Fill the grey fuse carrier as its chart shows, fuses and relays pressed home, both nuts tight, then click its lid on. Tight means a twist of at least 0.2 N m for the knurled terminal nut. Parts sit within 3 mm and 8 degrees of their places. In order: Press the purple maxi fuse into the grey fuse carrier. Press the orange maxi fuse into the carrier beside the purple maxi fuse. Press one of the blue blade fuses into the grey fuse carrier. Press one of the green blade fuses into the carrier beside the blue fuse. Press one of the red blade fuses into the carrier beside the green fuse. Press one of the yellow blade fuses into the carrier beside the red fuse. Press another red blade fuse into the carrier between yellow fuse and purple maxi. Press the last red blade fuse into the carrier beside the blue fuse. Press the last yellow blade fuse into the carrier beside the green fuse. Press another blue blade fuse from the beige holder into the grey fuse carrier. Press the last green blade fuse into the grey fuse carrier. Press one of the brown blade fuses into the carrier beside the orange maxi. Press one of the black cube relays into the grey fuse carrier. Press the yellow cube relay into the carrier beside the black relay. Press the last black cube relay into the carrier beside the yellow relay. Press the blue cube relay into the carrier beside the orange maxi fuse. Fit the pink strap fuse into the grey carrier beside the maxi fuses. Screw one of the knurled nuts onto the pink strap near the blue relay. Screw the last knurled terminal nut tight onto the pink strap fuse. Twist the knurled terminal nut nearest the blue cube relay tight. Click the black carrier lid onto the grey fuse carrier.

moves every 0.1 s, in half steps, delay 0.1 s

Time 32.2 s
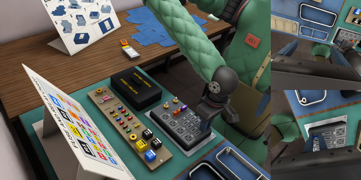C542 R566660378500600500419500441018e502548471 L587603332500600500439500579110e702573292

R500504503
R500498503
hold
hold
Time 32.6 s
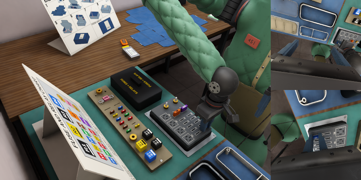C542 R566660378500600500419500441018e502548471 L586603332500600500439500579110e703574292

R500496503500500500510
R500496503500500500506
hold
hold
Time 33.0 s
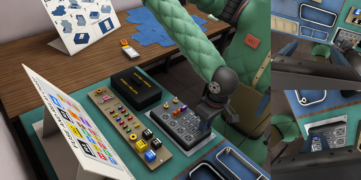C542 R565660378500600500419500441024e502548471 L586603332500600500439500579110e703573292

hold
hold
R500490503
R500474503
R482468501
